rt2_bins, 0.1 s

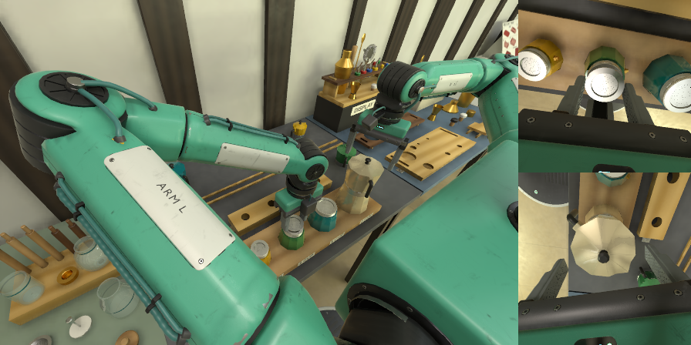R 363 -219 217, 0 0 -100, 95 32 0, 107. L 364 35 110, 0 1 -100, -2 -100 -1, 52. Base. Camera 109 314 619, 62 -40 -68, -55 -84 0

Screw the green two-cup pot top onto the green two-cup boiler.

0 139 118 131 128 128 133 42 128 128 128 128 128 128 153 128 128 128
